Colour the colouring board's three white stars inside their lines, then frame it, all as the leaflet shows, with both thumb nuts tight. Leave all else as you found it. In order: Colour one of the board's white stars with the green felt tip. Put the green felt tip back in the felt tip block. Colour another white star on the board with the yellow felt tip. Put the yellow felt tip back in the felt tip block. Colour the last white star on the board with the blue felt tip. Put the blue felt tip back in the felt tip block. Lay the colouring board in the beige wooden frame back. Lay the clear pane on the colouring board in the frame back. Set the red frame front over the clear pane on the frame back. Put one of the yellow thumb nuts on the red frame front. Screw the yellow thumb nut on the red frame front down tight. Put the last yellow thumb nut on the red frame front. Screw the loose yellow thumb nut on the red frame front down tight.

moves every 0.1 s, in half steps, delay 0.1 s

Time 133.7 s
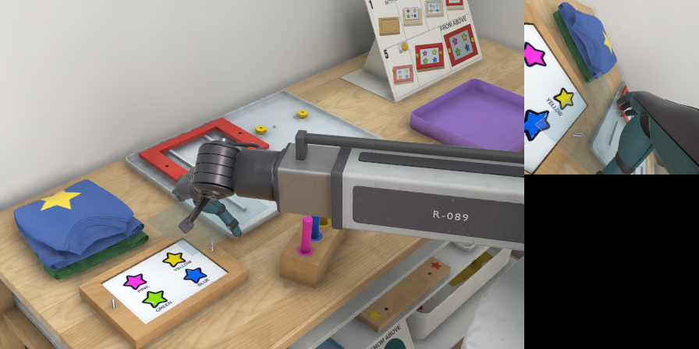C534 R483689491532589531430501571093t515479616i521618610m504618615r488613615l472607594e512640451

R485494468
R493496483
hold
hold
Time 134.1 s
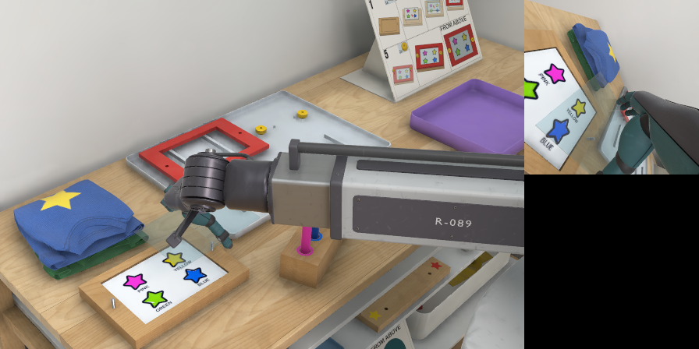C534 R479688483532589532429500571093t515479616i521618610m504618615r488613615l472607594e509639445

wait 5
R501500503
hold
Ri500493503m499496501
hold
R500500500501500498500
R489506490504500497500
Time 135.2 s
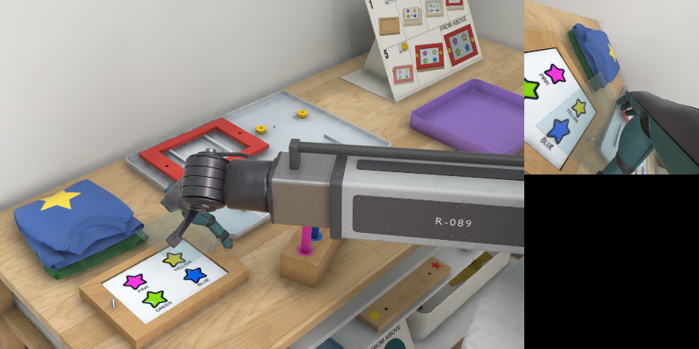C534 R480688483532589532429501571093t515479616i521618610m504617615r488613615l472607594e510639445

R475514478507500495500
R464524465509500491500
R459528458509500491500
R459530458511500492500
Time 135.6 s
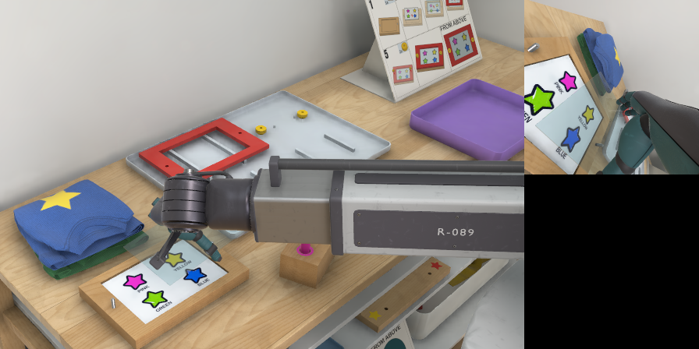C534 R474692477537585537429500571093t515479616i521618610m504617615r488613615l472607594e503642439

R462532464508500493500
R474530477505500496500i499493504m500496502
R486526488
R496514495
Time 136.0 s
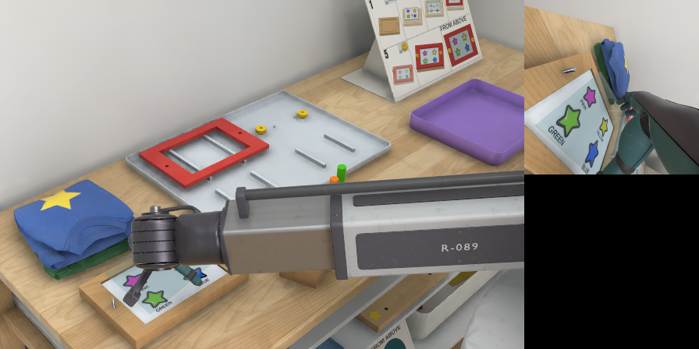C534 R467698470540581542429499571093t515479616i521618610m504617615r488613615l472607594e494650431

R499504502500500500500
R501500503
hold
hold
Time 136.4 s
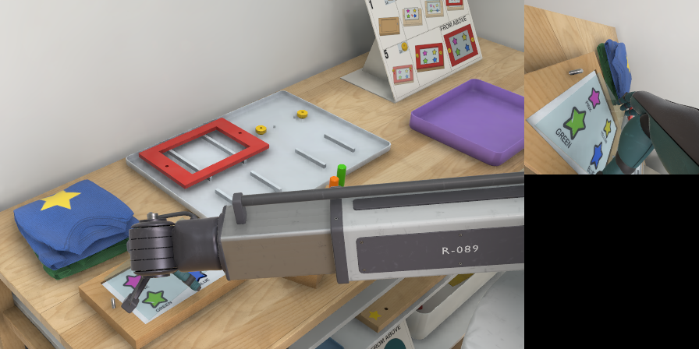C534 R467699469540581542429499571093t515479616i521618610m504617616r488613615l472607594e493652430

hold
R499500502497500501500
R497502501
R498504499496500503500
R500504500496500503500
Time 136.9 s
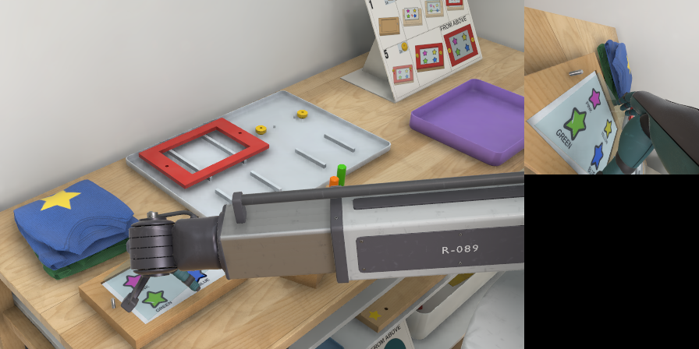C534 R466700469540582541429499571093t515479616i521618610m504617616r488613615l472607594e493652430

R500504500496500503500
R498504499
R500506500497498501500
R499508502
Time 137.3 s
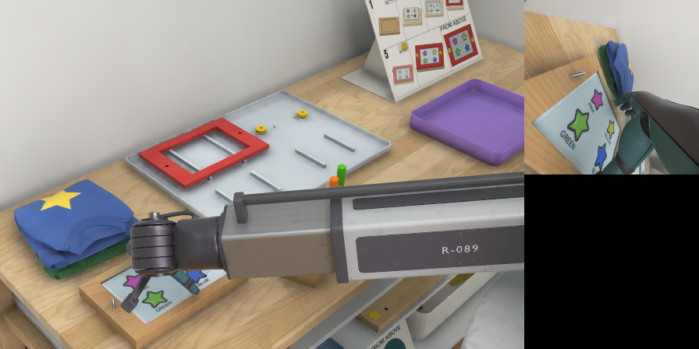C534 R466701469539584539429500571093t515479616i521618610m504617616r488613615l472607594e493652431

R497506501t498502501i500494503m501497501r499498500
R495502497
hold
Rt500502501m500497501r500501500
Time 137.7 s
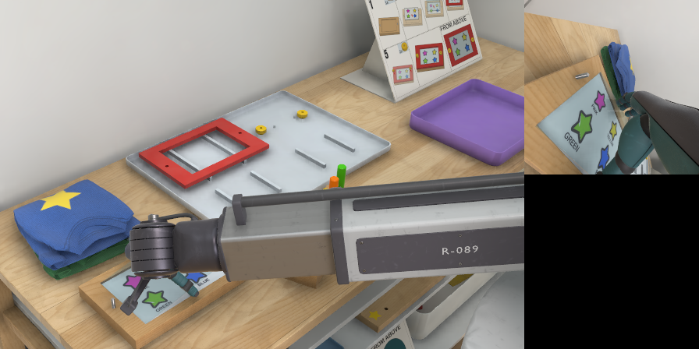C534 R466702468538584539429500570093t514478616i521618610m505617616r487611616l472607594e493653430

Rm499497501r500502499
hold
Rt498502501i500496502r501500500
Rt500501500i500499501m500499500r500499501
Rt500500499i500501500m501500500
Rt500499499i500501499m501501499r500501500l500501499
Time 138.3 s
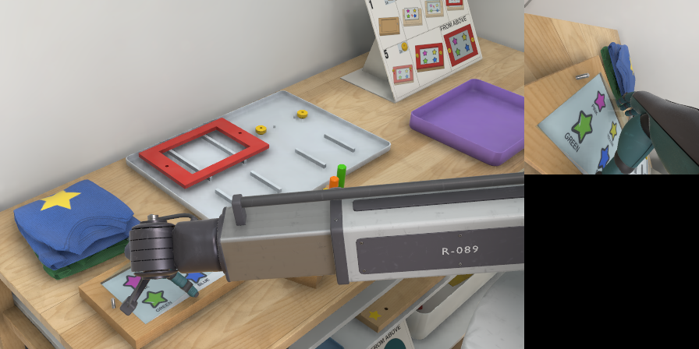C534 R466702468538584539429500570093t515478616i521619610m505618615r488612615l472607594e493653430

Rm500501499r500502499l500502499
Rt499498500i500501499m500501499r500502498
Rt500495498i500503497m499504497r500505496l500506494
Rt501494495i500505495m499507494r500508494l499507494
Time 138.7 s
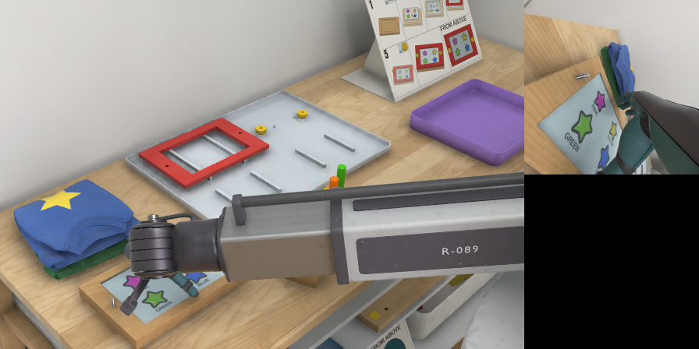C534 R466702468538584539429500570093t514476616i521620609m505619614r487614614l472610593e493653430

Ri500503496m499505495r500507495
Ri500501499r500507494l499505495
Rl499504496
hold
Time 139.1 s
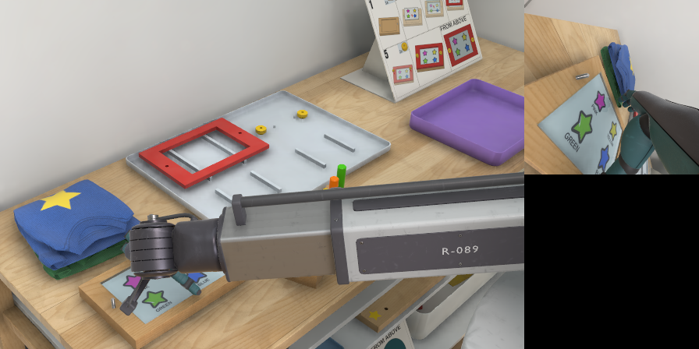C534 R466702468538584539429500570093t509474614i521624605m504625609r487623607l470617585e493653430

hold
hold
Rt502498497
hold
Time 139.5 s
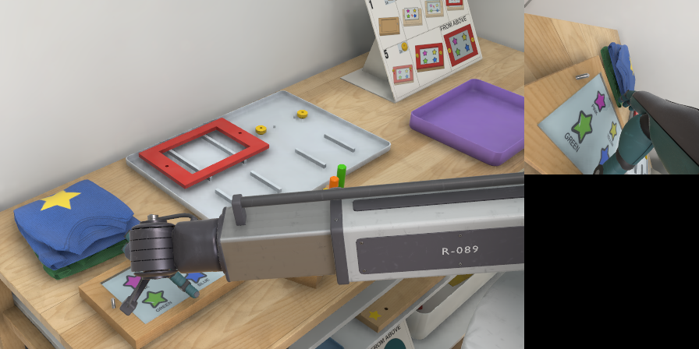C534 R466702468538584539429500570093t515470610i521623606m504625609r487625606l470619583e493653430

hold
R501484503
R501468503
R502458501
R500454500
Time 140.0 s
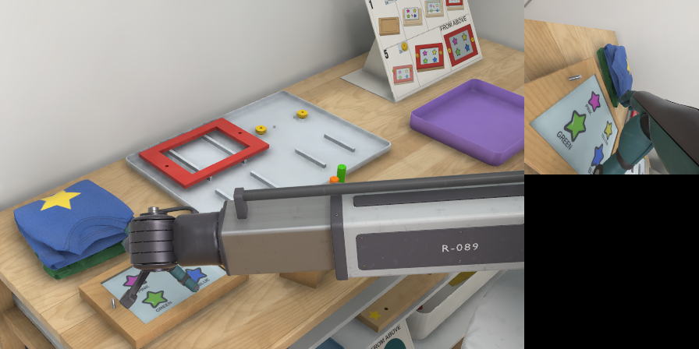C534 R466697468538584539429500570093t515469609i521623606m504625609r487625606l470619583e493650430

R499460502
R501470503
R501484503
hold
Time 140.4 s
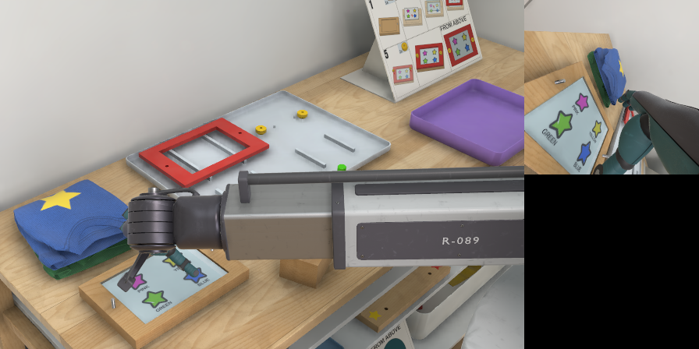C534 R466690468538584539429500570093t515469609i521623606m504625609r487625605l470619583e493643430

hold
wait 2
Rt505503502i500501499
Rt533523509i501506496m500505500r500502500
Rt559554503i503509494m500513497r499506497l498500500
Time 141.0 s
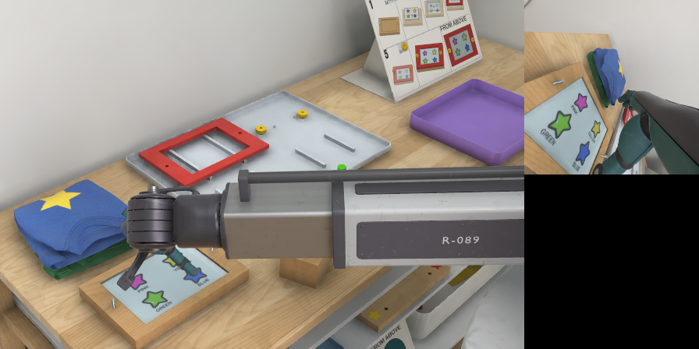C534 R466690468538584539429500570093t518471611i521624605m504625609r487625605l470619583e493642430

Rt560583484i505514489m500518493r497511493l495501499
Rt527596463m500516491r496512490l492501499
Rt487583459i503507493l493500499
Rt476550474r498505494l496500499
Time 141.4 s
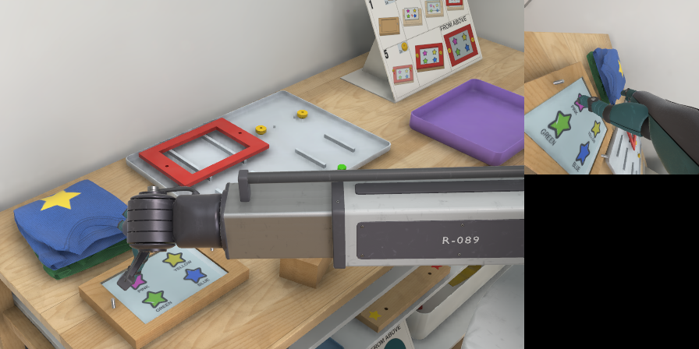C534 R466690468538584539429500570059t585568591i526638594m504645601r484638597l463620583e493642430

Rt484519491i499498503m500500501l498500499
Rt493497506i493478519m500485512r499495505l499499501
Rt490480514i490448529m500437523r501464523l500487511
Rt479467513i493424522m501408503r505414513l508447520
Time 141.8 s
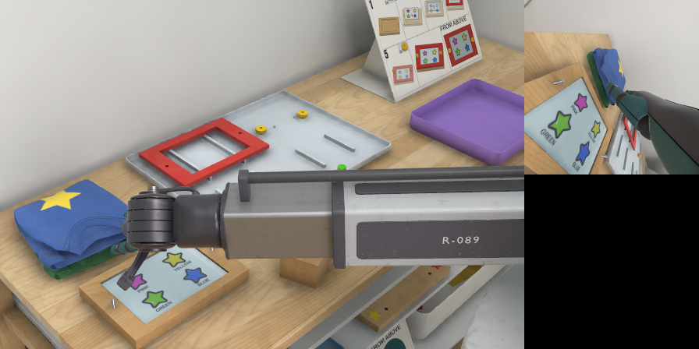C534 R466690468538584539429500570020t562597579i522627606m504637608r482637598l461618583e493642430

Rt468458502i498433507m502415477r508405484l516423500
Rt470465493i501461498r508432463l517432479
Rt480477494r504473469l517466470
Rt490489497i500498499m501494492l508490483
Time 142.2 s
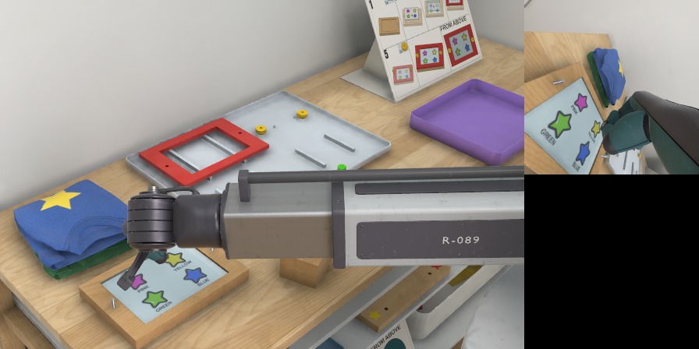C534 R466690468538584539429500570000t529552585i518553620m506542595r491535587l477538584e493642430

Rt496498497i500497499m501496493r500498494l502497494
R496500500499500502500t499499498i500497499l501499497
R485500494496500507500t499499498
R479502489493498514500l500500499
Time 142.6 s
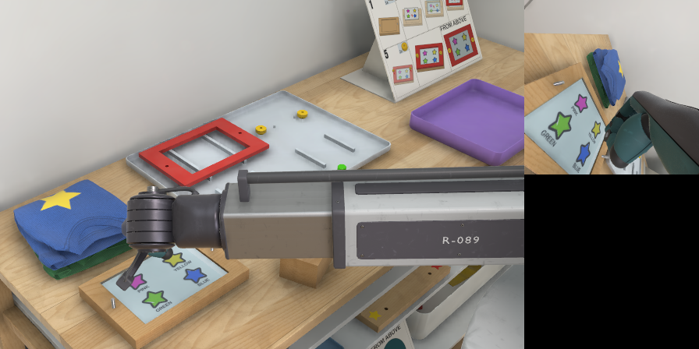C534 R465690467537584538429500570000t523546581i518550619m507537588r491531578l480532572e493642430

R475502487492498519500l500500499
R473502486491498522500t499500499
R472504485488498527500
R474506484489496530500
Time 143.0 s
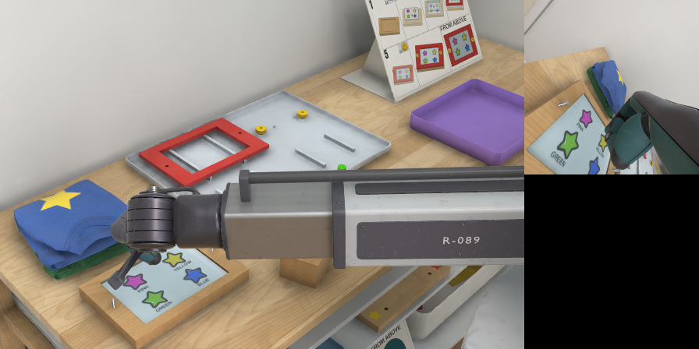C534 R459690464524591533428494569000t522545580i518550619m507537587r491531578l480532571e493642429

R474506484488496532500
R474508484488496532500
R473510483489496530500
R473512483489496526500
